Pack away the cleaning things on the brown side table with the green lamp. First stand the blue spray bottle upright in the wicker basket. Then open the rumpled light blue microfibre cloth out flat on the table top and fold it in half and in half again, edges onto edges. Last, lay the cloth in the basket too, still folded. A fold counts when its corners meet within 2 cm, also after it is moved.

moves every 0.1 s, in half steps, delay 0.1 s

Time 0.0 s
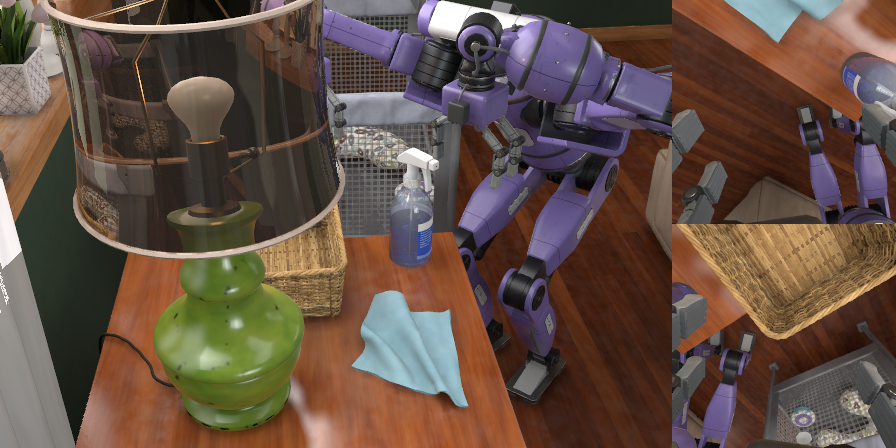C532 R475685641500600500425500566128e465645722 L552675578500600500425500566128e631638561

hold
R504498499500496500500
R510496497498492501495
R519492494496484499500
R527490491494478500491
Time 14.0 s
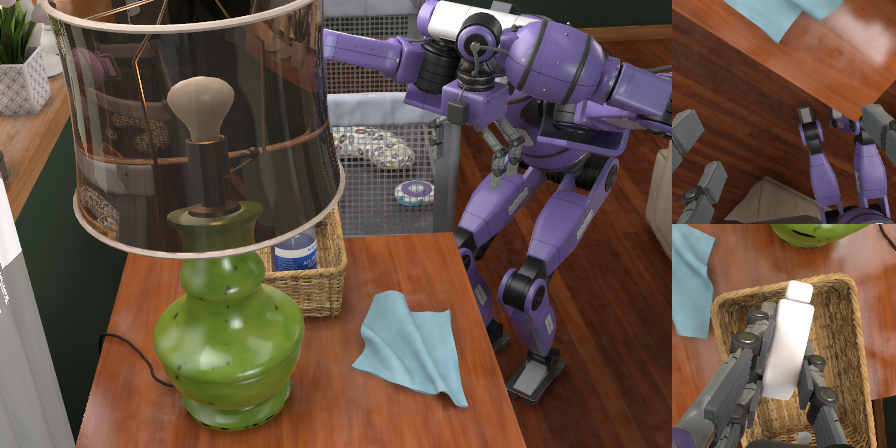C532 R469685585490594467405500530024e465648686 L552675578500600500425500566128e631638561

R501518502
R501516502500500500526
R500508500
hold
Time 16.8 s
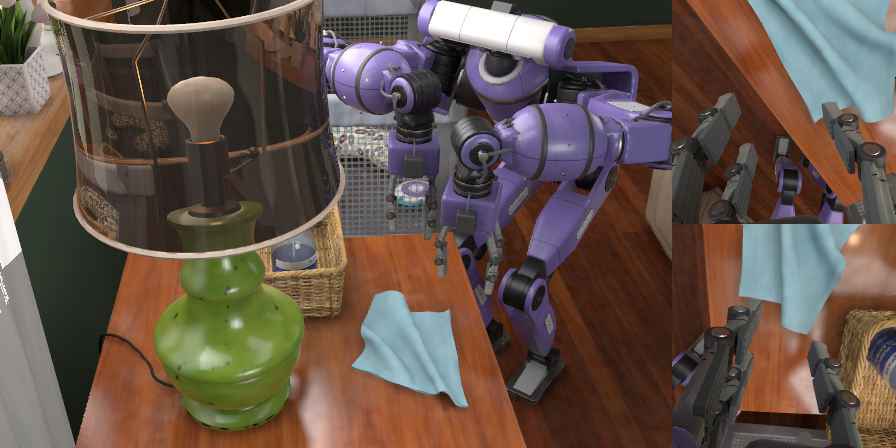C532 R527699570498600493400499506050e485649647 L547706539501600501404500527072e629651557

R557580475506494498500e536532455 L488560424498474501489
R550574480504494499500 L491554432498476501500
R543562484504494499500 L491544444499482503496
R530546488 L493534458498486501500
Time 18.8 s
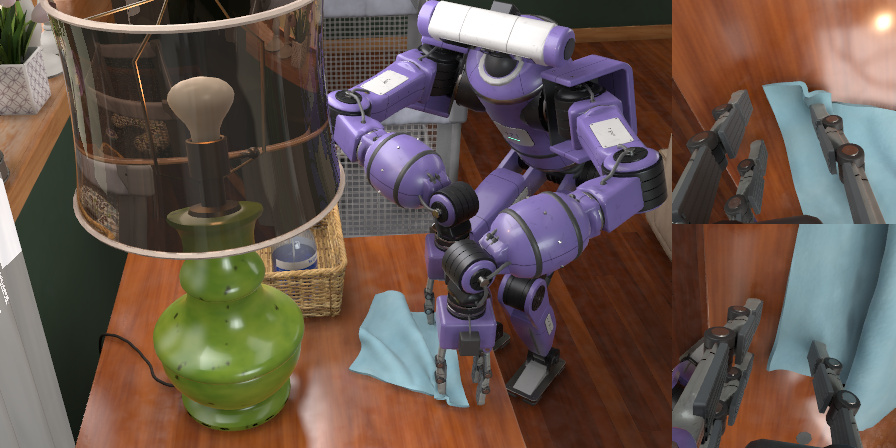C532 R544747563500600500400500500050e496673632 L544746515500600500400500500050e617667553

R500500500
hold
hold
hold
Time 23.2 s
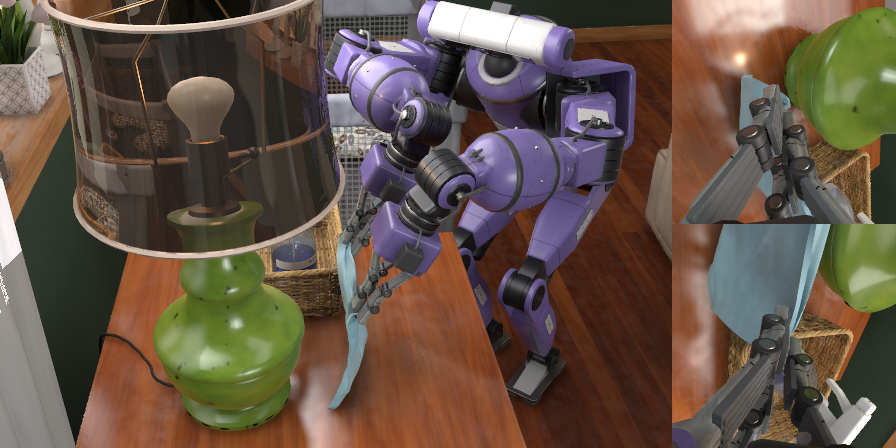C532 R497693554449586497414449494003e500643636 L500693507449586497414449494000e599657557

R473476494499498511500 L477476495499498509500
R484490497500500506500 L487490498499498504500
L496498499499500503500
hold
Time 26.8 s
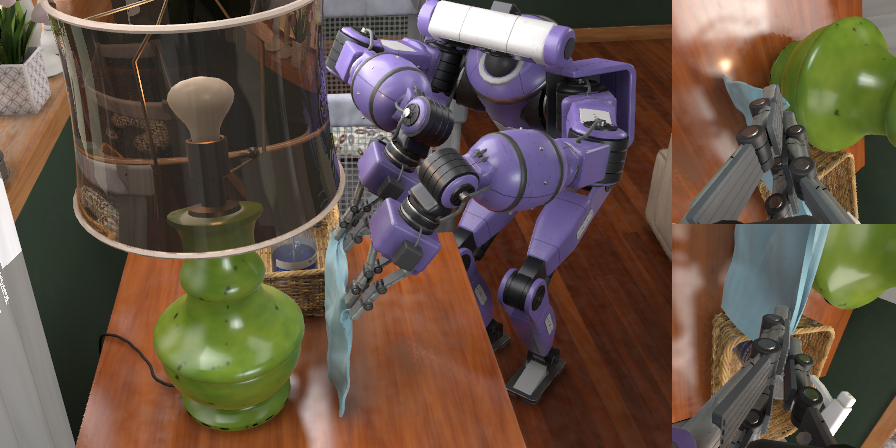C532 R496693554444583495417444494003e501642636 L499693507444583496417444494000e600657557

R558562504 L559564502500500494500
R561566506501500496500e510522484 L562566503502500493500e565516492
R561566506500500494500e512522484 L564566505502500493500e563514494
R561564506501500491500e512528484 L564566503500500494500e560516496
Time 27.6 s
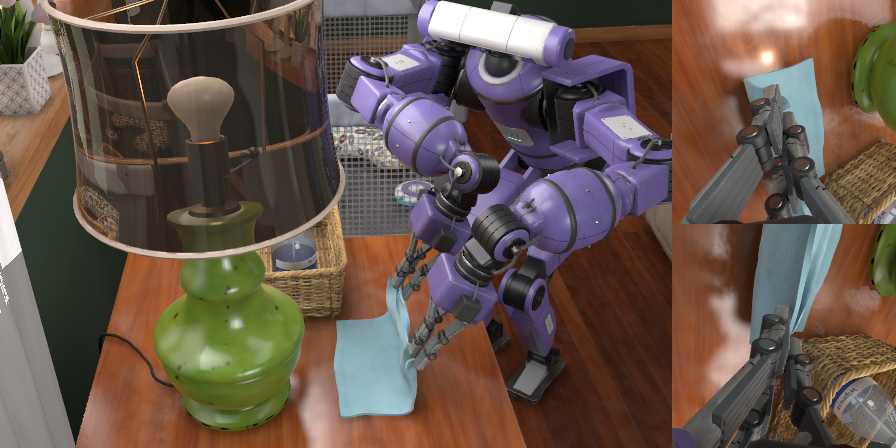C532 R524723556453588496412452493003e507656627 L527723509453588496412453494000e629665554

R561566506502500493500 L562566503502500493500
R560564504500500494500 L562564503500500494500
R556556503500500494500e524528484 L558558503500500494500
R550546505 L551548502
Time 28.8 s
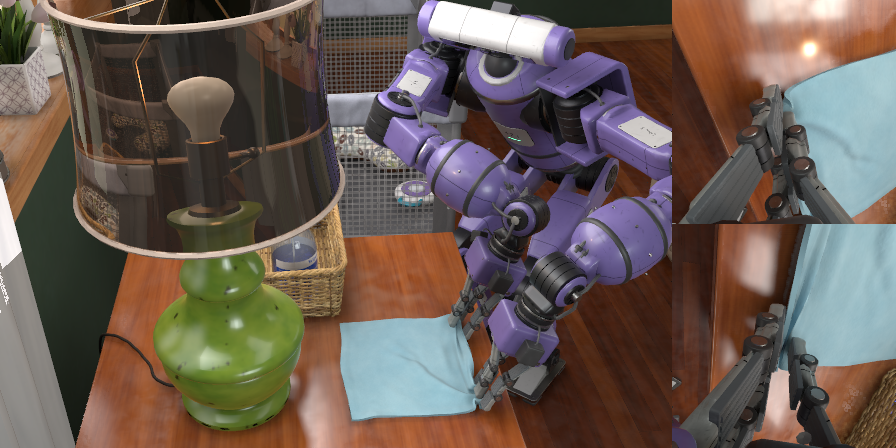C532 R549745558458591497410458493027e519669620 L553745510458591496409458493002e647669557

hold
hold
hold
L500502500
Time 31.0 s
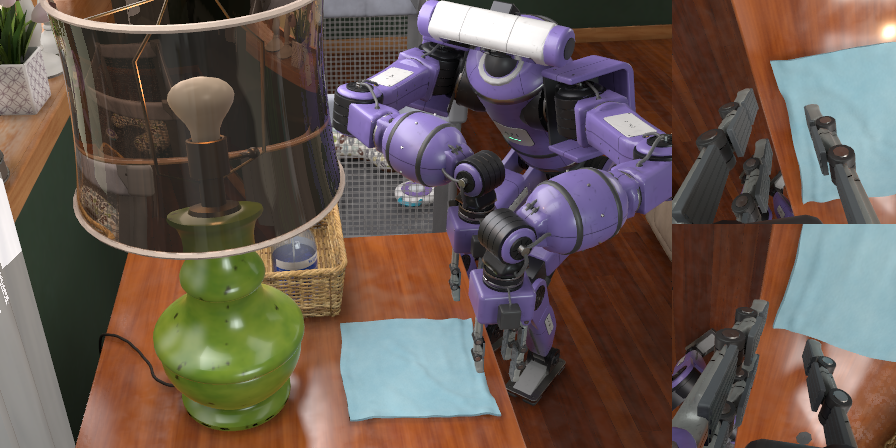C532 R553730561500600500400500492040e502667628 L557730512501600500400501493040e630663554

hold
R501514496 L499512498
R499528492 L498528494
R498544486500502500500 L496546493500502500500
R499554484 L495554491e486514496
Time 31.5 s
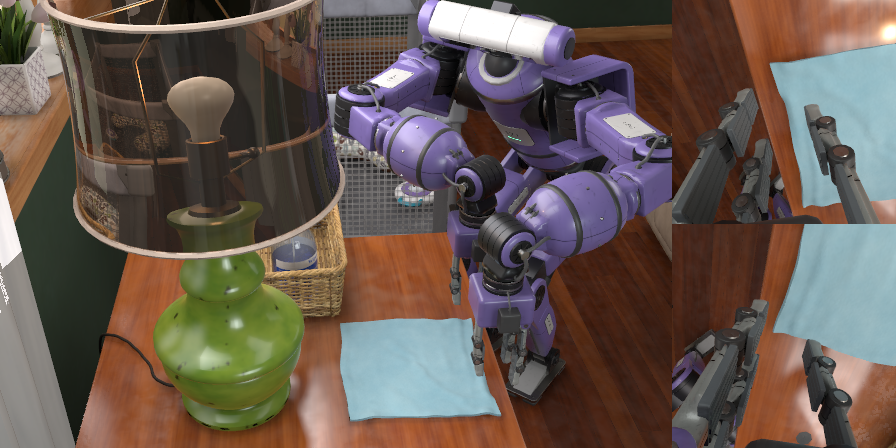C532 R554733560500600500400500492040e503669627 L557733512501600500400501493040e629664554

R500556487500502500500 L496554493500502500500
R499550492 L497550497
R499538498 L500540500
R500528500 L500526500
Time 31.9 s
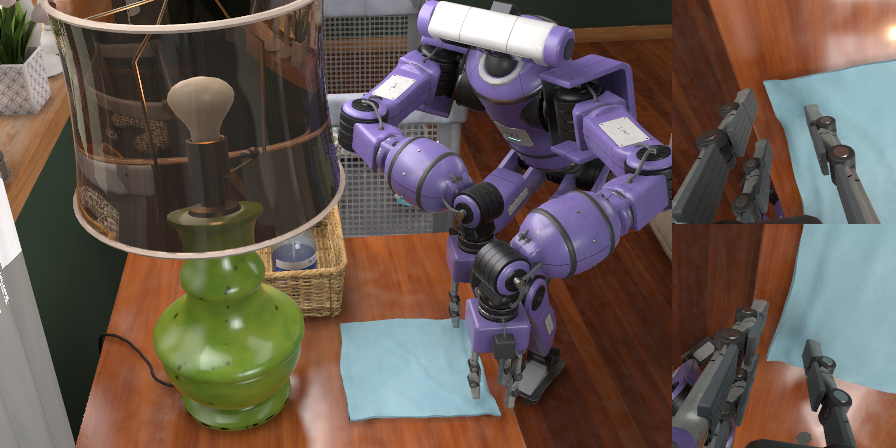C532 R553744557500600500400500494040e505676626 L556745510501600500400501494040e627668553

L500512500
R500506500
hold
hold
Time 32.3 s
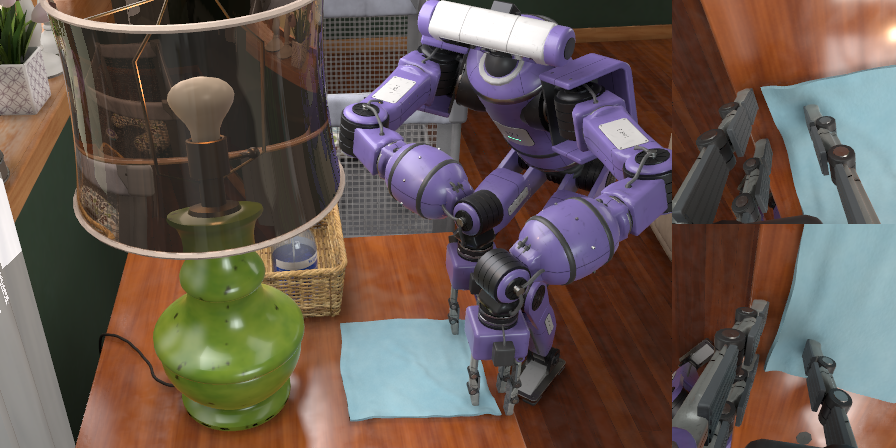C532 R553747557500600500400500494040e505678626 L556747510500600500400500494040e627669553

hold
hold
R500506500501500497486 L502508499499500498487
L500508500
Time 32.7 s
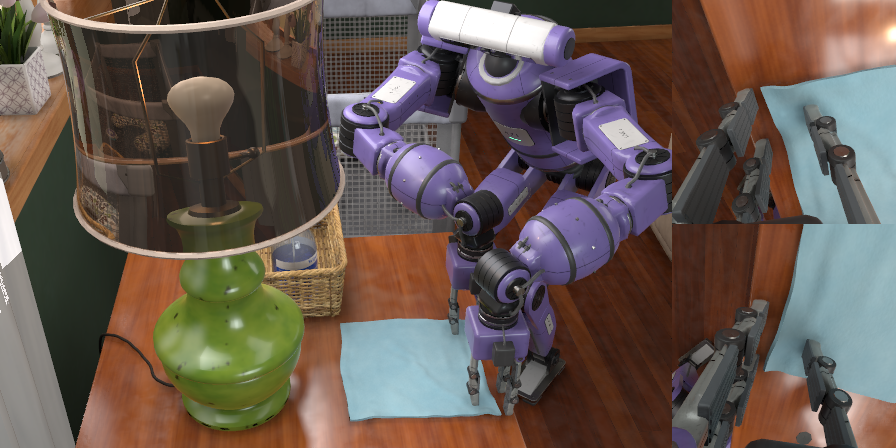C532 R553747557500600500400500494040e505678626 L556747510500600500400500494040e627669553

R498506501499500498473 L500508500501500497473
L497508499
R498506501502500499490 L500508500501500497490
R497506499502500499493 L500506500499500498494
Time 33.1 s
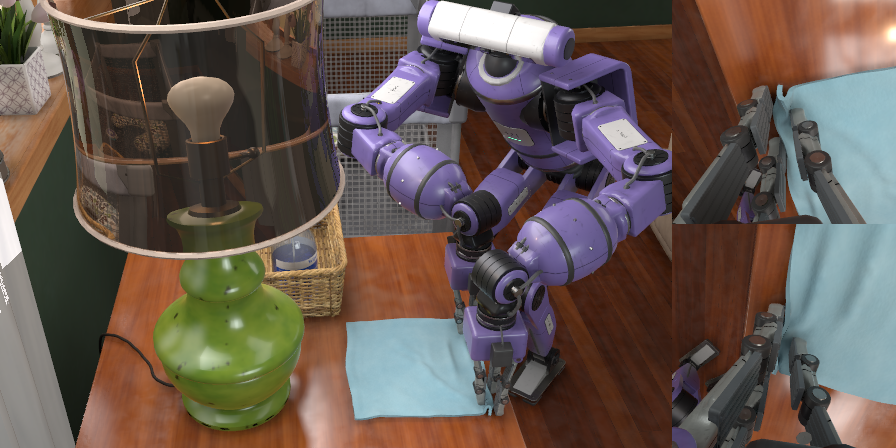C532 R553748557500600500400500494012e504678626 L555748510500600500400500494013e626669553

R497506499500500500494 L500506500500500500493
L500508500500500500494
R503504501 L502508499499500498493
R503506501 L504506499501500497494
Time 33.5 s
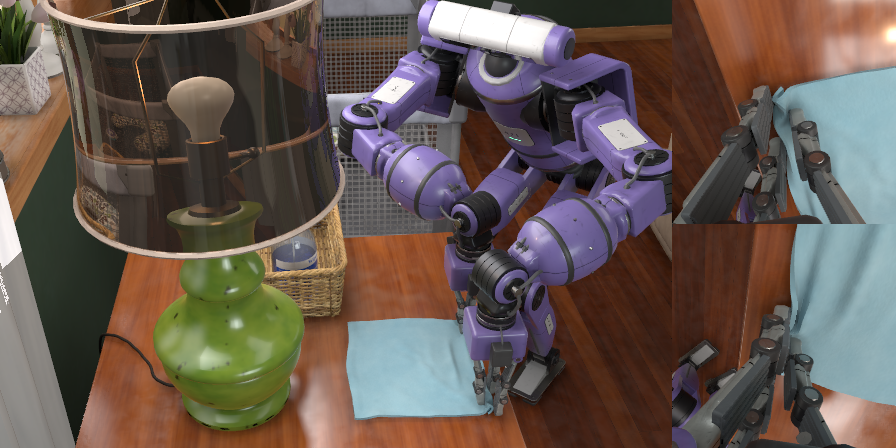C532 R553748557500600500400500494003e505678626 L555748510500600499400500494005e626669553

R503506501 L506506498
R504506501 L506508498
L506508498
R503504501
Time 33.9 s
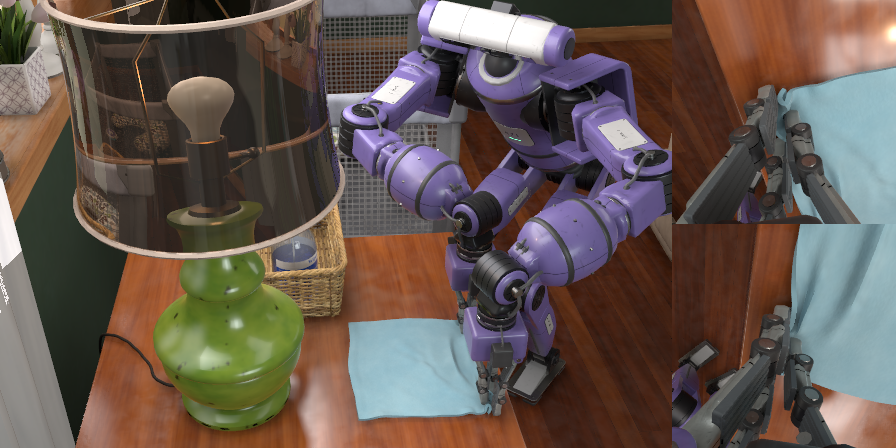C532 R553748557500600499400500494003e505678626 L555748510500600500400500494003e626670553

hold
R503506501
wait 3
R511494503 L515496500
R524484503502500499500 L527486500500500500500
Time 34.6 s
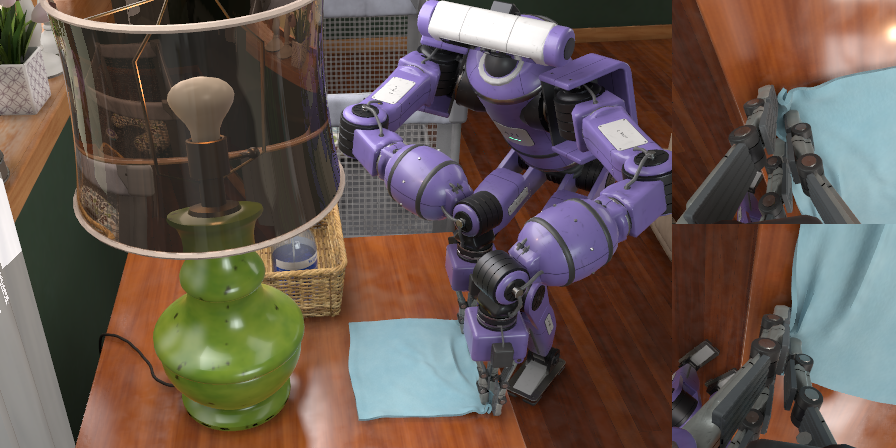C532 R553748557500600499400500494003e505678626 L556748510500600500400500494003e626670553

R540472502501500504500 L540472502499500504495
R549464503501500510500 L551464502499500509500
R558464504499500517500 L558464503499500517500
R560470504498500521500 L559470502499500523500
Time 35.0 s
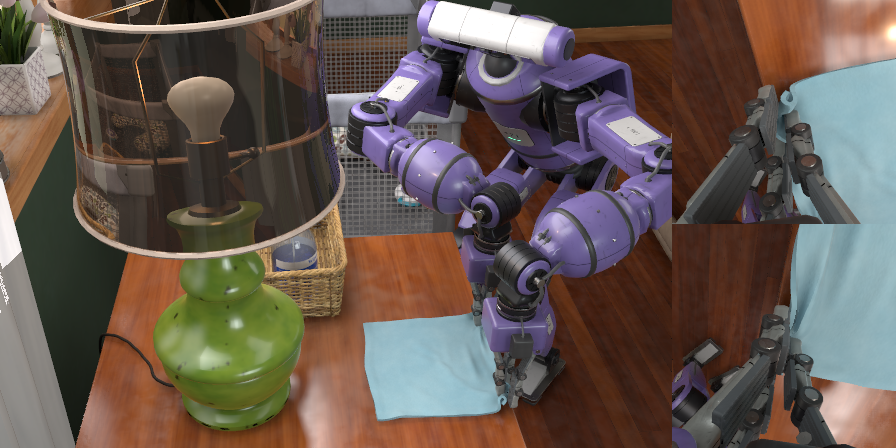C532 R561742557496600500400496494003e511675623 L564743511497600499400497494002e637667555

R556474503499500523500 L558474503499500523500
R549478503501502523500 L551476502499500523500
R537484503501502516500 L538482500499500517500
R524490503499500511500e537484492 L525488498499500511500
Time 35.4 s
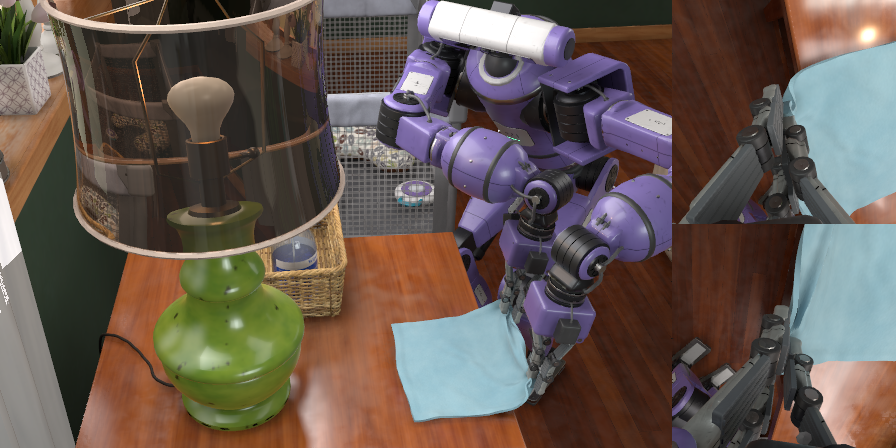C532 R573736558480598499402480494003e526669618 L576737512480598498402480495000e656663561

Re516488497 L510494497
hold
R498500501 L501500497
R498500501
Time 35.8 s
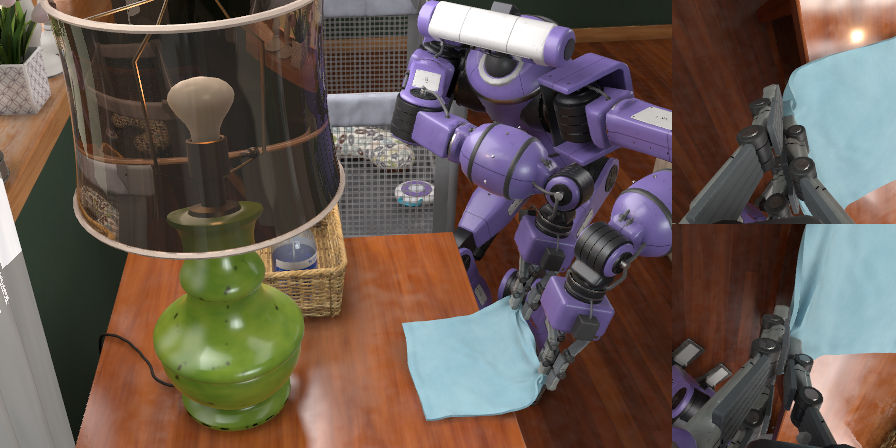C532 R577735558475597499403475494003e531666617 L579735512475597498403475495000e661662563

hold
R496500501 L497498499
R487496500501500496500 L491494497501498496500
R477488499503498489500 L480486496501498491500
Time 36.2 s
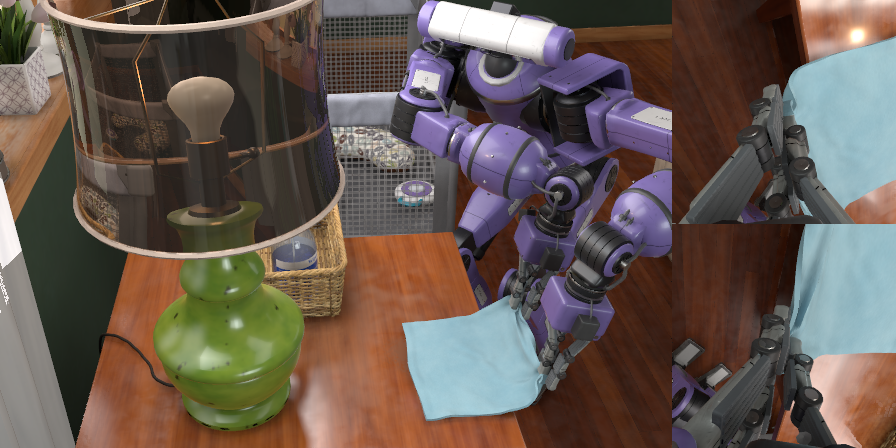C532 R576734558476597499403476495003e530666617 L579735512476597498403476495000e660662563

R460480498502498480500 L467476496501496483500
R446474496503498476500 L456468495501496477500
R436470497503498472500 L448464494502496472500e407496471
R432472497502496468500 L441466494503496470500e390492470
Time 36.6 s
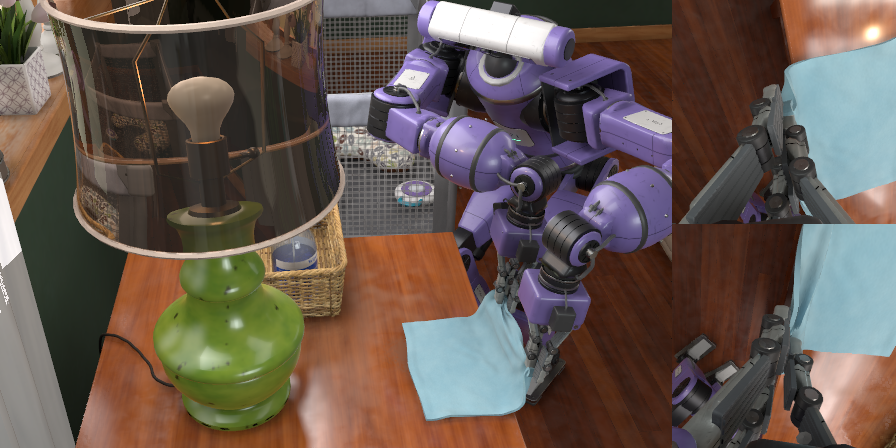C532 R567730557490599500401490492003e520666620 L572730511489599500401489492000e651663559

R431482495503496470500 L439476494501496470500
R434498496504498473500 L441492494502496472500
R439510494503500478500 L445506492501498477500
R444520497502500480500 L448518494500498481500
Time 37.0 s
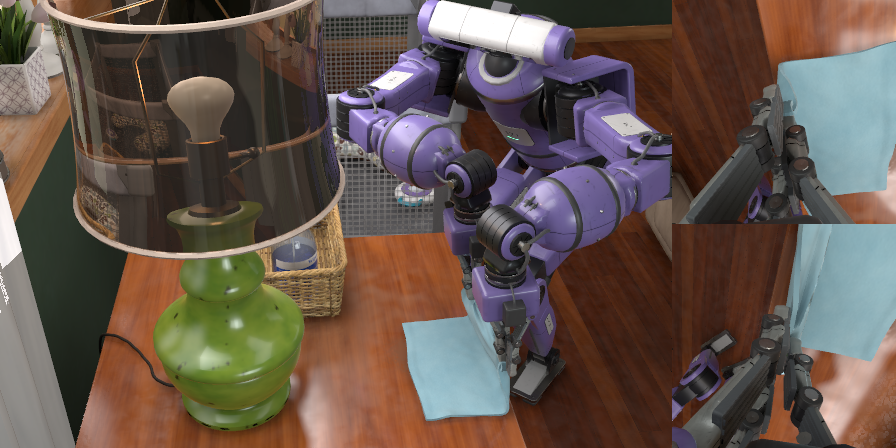C532 R553727556511599501401511490003e504670627 L559726510511599502401511490000e627662554

R449530498503500482500 L452528494499498484500
R451536497502500487500 L454536494500500485500
R453540498503500489500 L454538494500500487500
R453540498502500487500 L454536494498500488500
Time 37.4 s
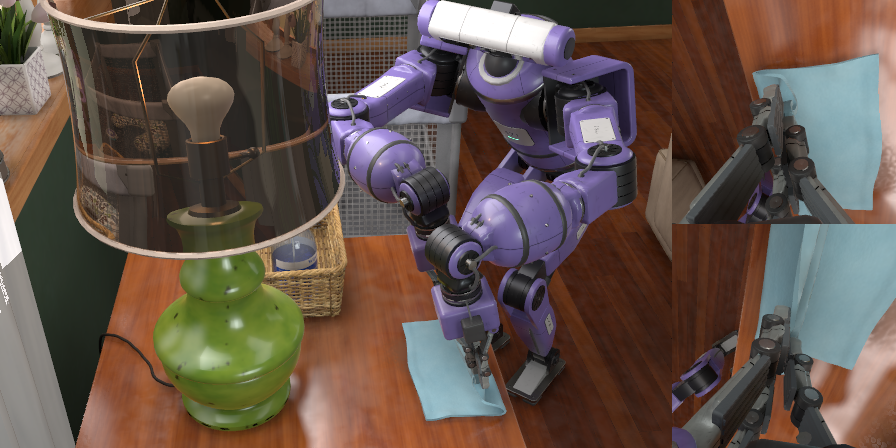C532 R542733555523597503403523490003e496677631 L548733509523597504403523490000e606667554

R455540496502500487500 L456536493498500488500
R457538497503500489500e488522510 L458534493498500488500
R466530498501500491500 L467528494499500490500
R475522500500500494500 L476518497500500494500
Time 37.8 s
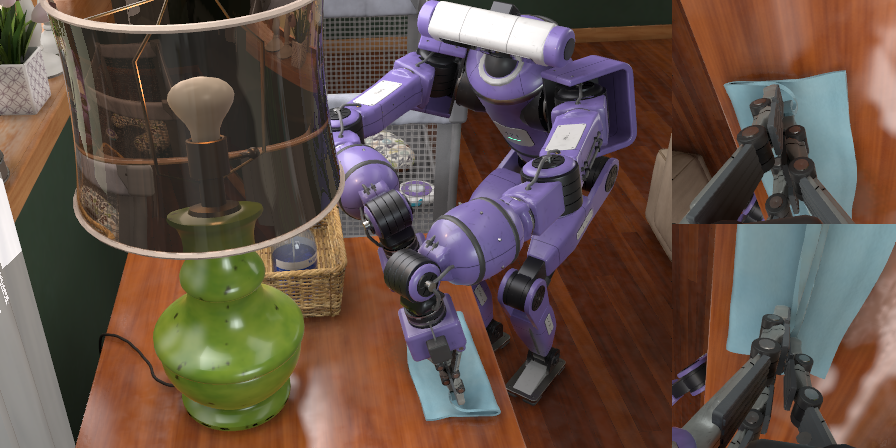C532 R532741554533594504406533490003e493683634 L538740508532595504406532490000e585674559

R485510500 L489508497
L497502497497500499500
L501500497
R501504502
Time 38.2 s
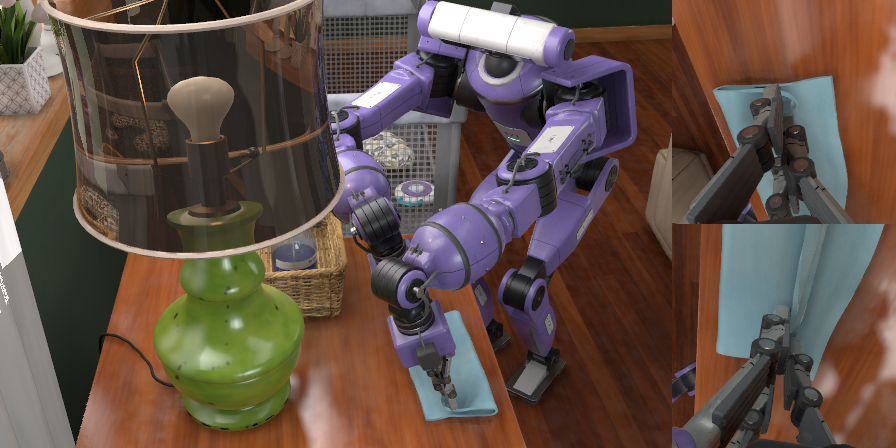C532 R530743554535594503407535490003e492685635 L536742508534594504406534490000e575678564

L499500498
hold
R499502503
R499502503502500499527 L501498497498500501530
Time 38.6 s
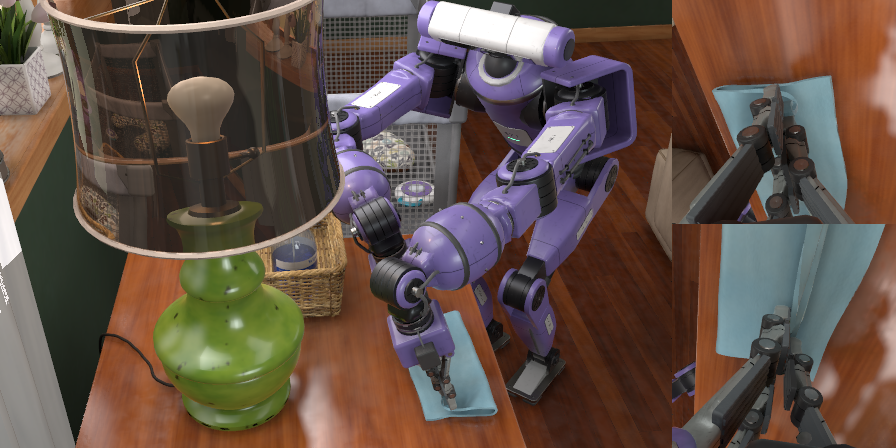C532 R530743554535594503407535490003e492685635 L536742508534594504407534490000e575678564

hold
hold
L501500497500500500500
hold
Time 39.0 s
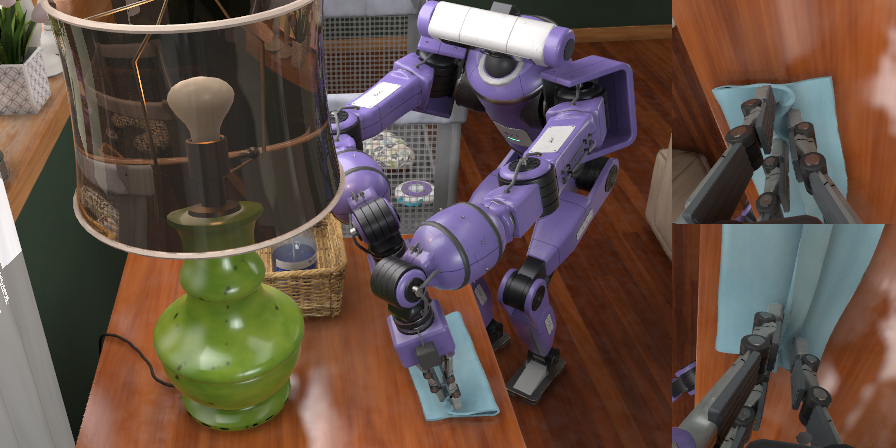C532 R530743554535594504407535490022e492685635 L536742507534594504406534490016e576677563

hold
hold
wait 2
R495482497 L494484500
R487462500 L487466500
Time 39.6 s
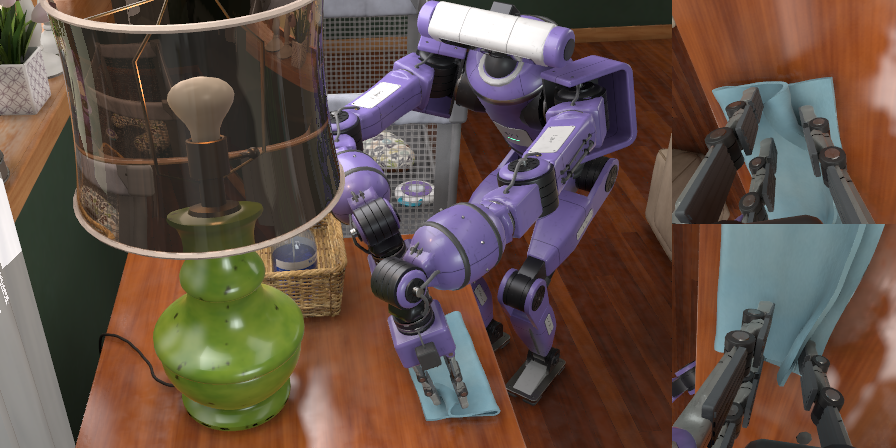C532 R530743554535594504407535490030e492685635 L536742507534594504406534490030e576678564

R485440513500502500500 L485448505501508502500
R490424526500504500500 L484442509501516502500
R496412541499506498500e459456536 L491448511503526503500e528454489
R500410552499506496500e456454546 L495462518503532503500e548456478
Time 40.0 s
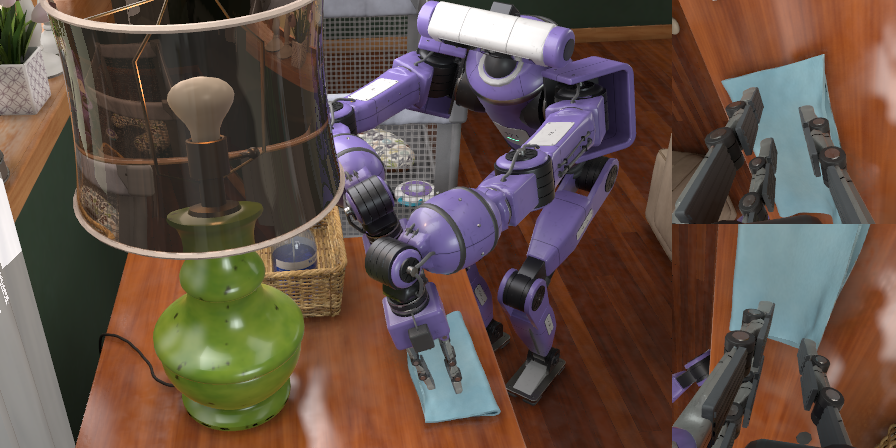C532 R527731557535594503407535492030e488680637 L533732508533594502406533496030e574672565

R502408558499506496500 L502470520503534503500
R502410560501506496505 L503476522504534505500
R491414564501508496500 L505480523504534505500
R480420567501510496517 L506482525506536504500
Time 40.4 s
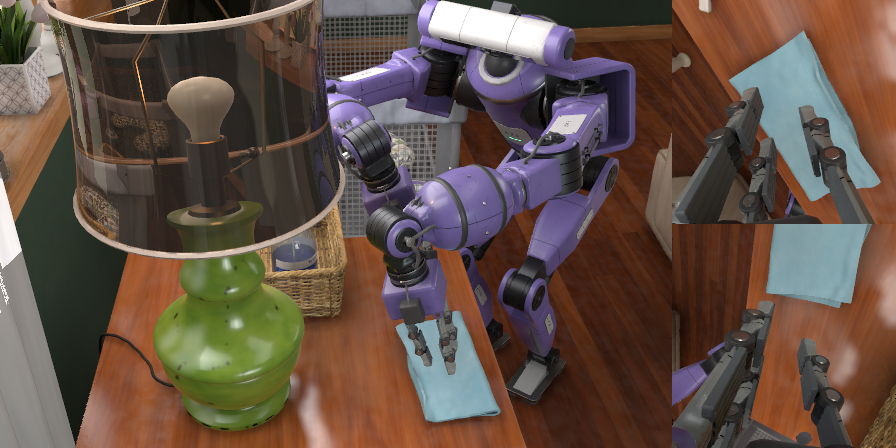C532 R527708571537593500407537497030e476669651 L533724513529595495408530524030e589663559

R465432574500510494500e456470573 L505486530506536504500
R451444577498510494522 L507490534503534503503
R436460575498512494500 L508492537503534503500
R429474573500512494520 L506494540506534504504
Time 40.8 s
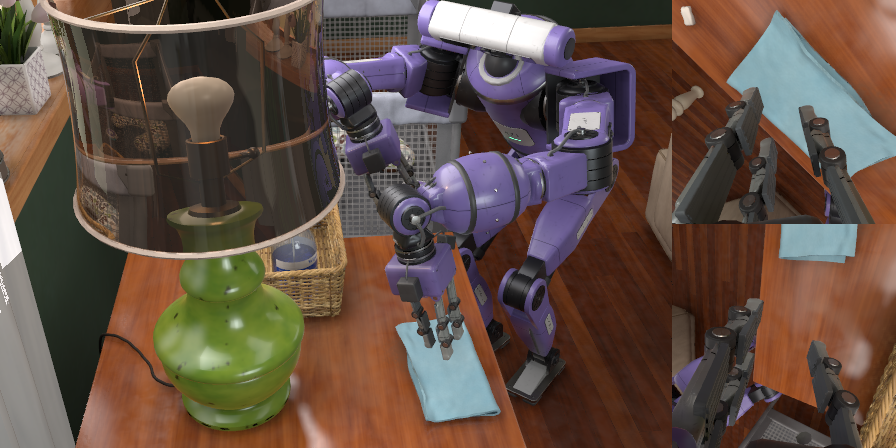C532 R520695585540592495408540503055e469664664 L534721519525596490416527546030e597661557

R430484564500512494500 L508500544506534504500e542490493
R438488556500510494510e478496574 L509504548505534503506e539488496
R455492542501506496500 L510504551503534503500
R471494526501504497500 L509504554504534505500
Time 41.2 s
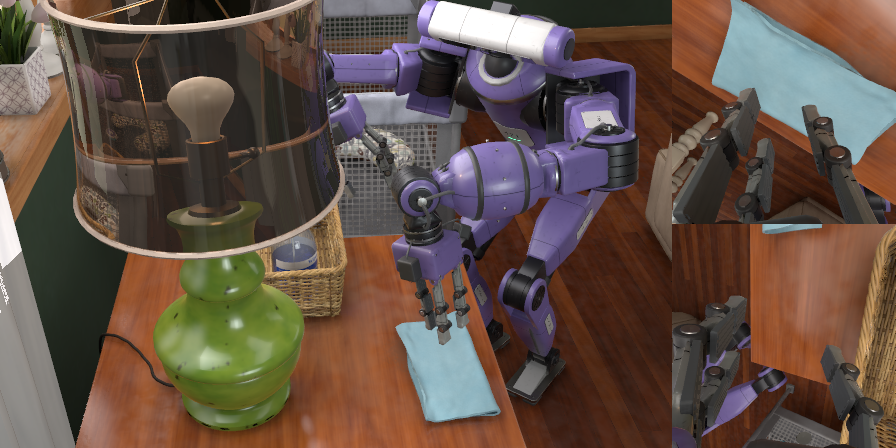C532 R505691600543590490411544511080e462664683 L536721529519597487431523568036e606658555

R487498511 L511508555506534504500
L511508555505534503504
R500500500 L509508556505534503500
L509508556506536504500
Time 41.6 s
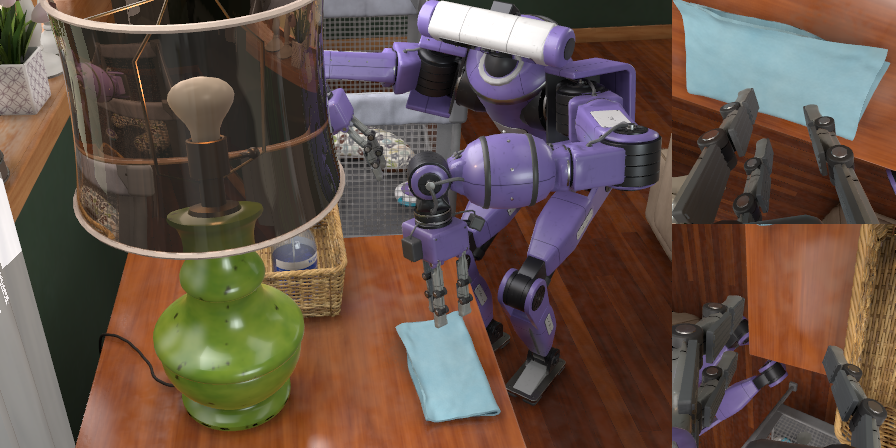C532 R501690603544589490412545513080e461664688 L538722541512598485451519585041e615658555

R500500500 L511508555506536504500
L511508553503532503504e525494500
L508508550503530503500
L505506542505526503500
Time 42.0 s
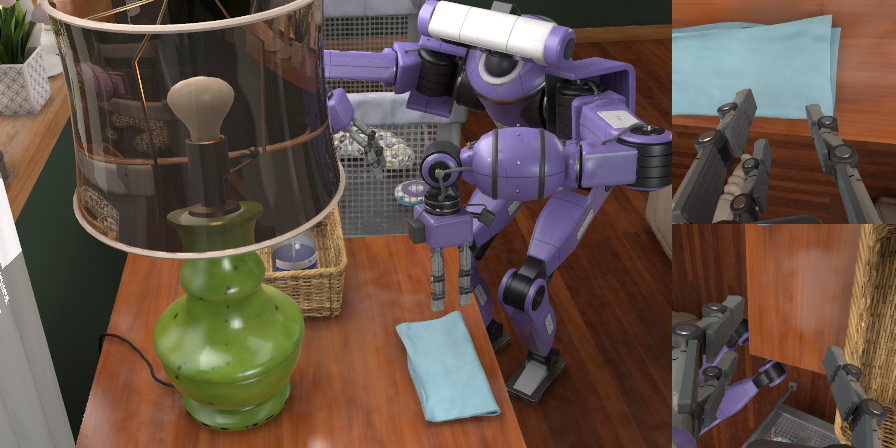C532 R501690603544589490412545512080e461664688 L540724554505599485475516595045e621658554

L505504530504518501500
L504502518503512501500
L503502510
hold
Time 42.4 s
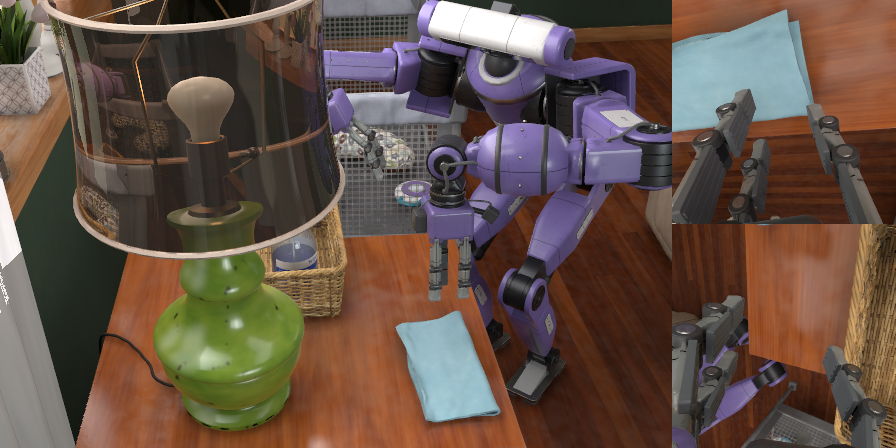C532 R501690603544589490412545512080e461664688 L541725561501599486490514598044e624658554

L500500500
hold
L499500498
L496502482500496500500
L493506464502492499500
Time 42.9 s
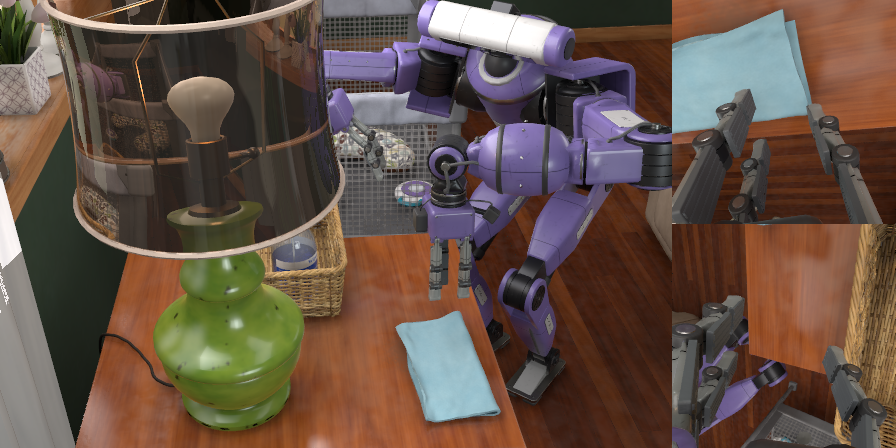C532 R501690603544589490412545512080e461664688 L542725561501599487490513599044e624658554

L487510441504486501500
L483512421507482502500
L483514407508478504500e487510498
L480514399508476504500e474510498
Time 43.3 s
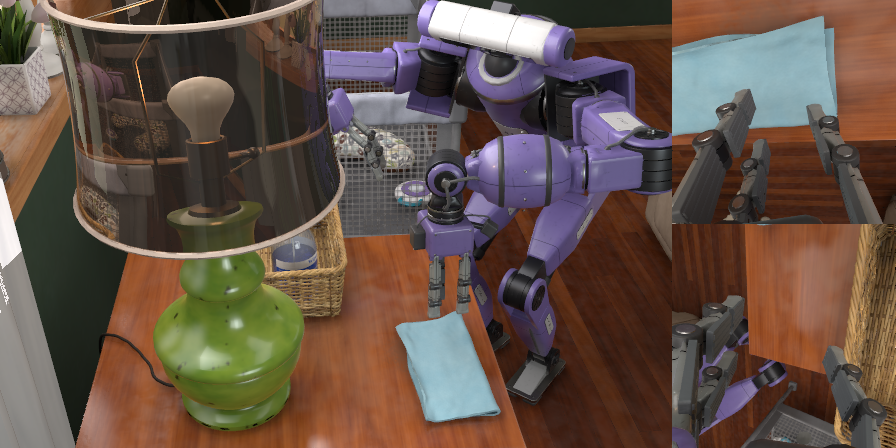C532 R501690603544589490412545512080e461664688 L539727549502600490480510597044e622660554

L480514397505476503500e466512498
L480516397505476503500
L480516404505478503500
L483520413505480503500
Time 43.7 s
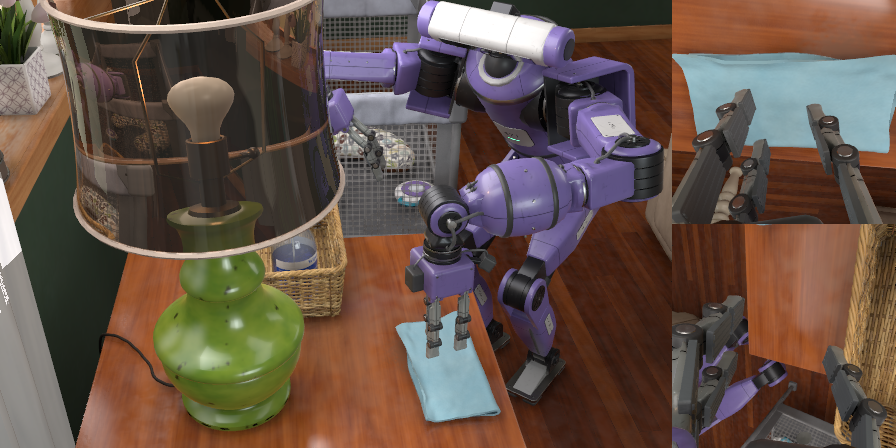C532 R501690603544589490412545513080e461664688 L535730526501600497462503593044e615663554

L486526431503484503500
L490534451501490502500
L495542470498494501500
L498546482
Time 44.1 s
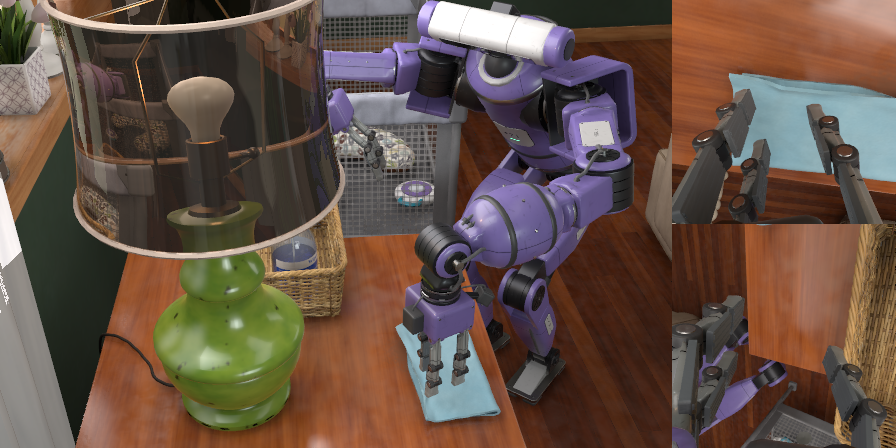C532 R501690603544589490411545513080e461664688 L532736511500600501452499588044e604669554

L499542490
L500534494
L499518498
L499502498
